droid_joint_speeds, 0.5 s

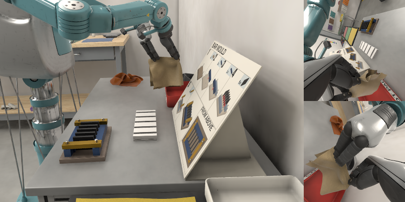R joints 66 33 -61 79 82 -54 -67, 602 -129 193, 47 0 -88, 0 100 0, 0, tips 15 39 125, 22 50 126, 5 47 123. L joints 67 2 -71 78 49 -56 -29, 521 -129 191, 47 1 -88, 0 100 1, 0, tips 15 -39 125, 21 -51 125, 6 -50 126. Torso joints 371. Base. Camera 501 -1175 383, 0 94 -34, 100 -1 -3

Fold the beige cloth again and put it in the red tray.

[0.00, 0.00, 0.00, 0.00, 0.00, 0.00, 0.00, 1.00, 0.000, 0.000, 0.000, 0.000, 0.000, 0.000, 0.000, 0.000, 0.000, 0.00, 0.00, 0.00, 0.00, 0.00, 0.00, 0.00, 1.00, 0.000, 0.000, 0.000, 0.000, 0.000, 0.000, 0.000, 0.000, 0.000, 0.000, 0.000, 0.000, 0.000]
